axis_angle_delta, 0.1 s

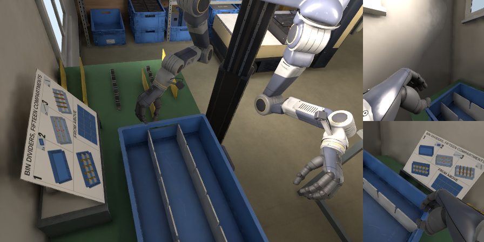R 396 -192 204, 19 18 -97, 86 -51 7, 25, tips 15 27 124, 21 67 126, 4 67 125, -12 67 122, -27 69 110. L 468 365 343, 59 -41 -69, -79 -44 -41, 25, tips 15 -27 124, 21 -67 125, 4 -67 125, -12 -67 122, -28 -70 109. Base. Camera 900 138 905, -61 -23 -76, -47 88 11

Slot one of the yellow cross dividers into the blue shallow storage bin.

right position: -1.3 -5.1 -0.2; rotation: -0.80 0.60 0.00 6.1; gripper: 2.5; thumb: 0.0 0.0 0.0; middle: 0.0 -0.1 0.0; ring: 0.0 0.0 0.0; little: 0.0 0.0 0.0
left position: 0.0 0.0 0.0; gripper: 2.4; thumb: 0.0 0.0 0.0; index: 0.0 0.0 -0.1; middle: 0.0 0.0 0.0; ring: 0.0 0.0 0.0; little: 0.0 0.0 0.0
base: 0.0 0.0 0.0
